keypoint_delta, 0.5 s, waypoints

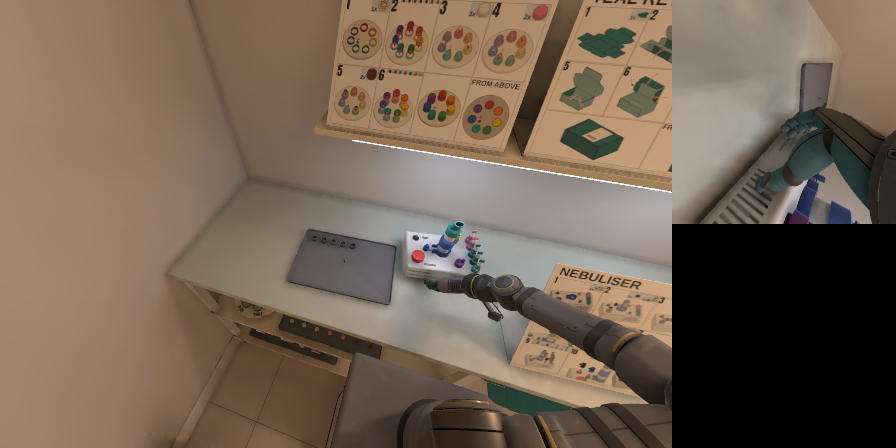R 331 699 375, 18 76 63, -98 17 8, 70, tips 12 -2 104, 20 80 105, 5 80 105. Base. Head 17 49. Camera 735, 0 75 66, 100 0 0

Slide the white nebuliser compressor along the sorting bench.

R501500511498500499507499501t500500500i500500500m500500500 B500500500
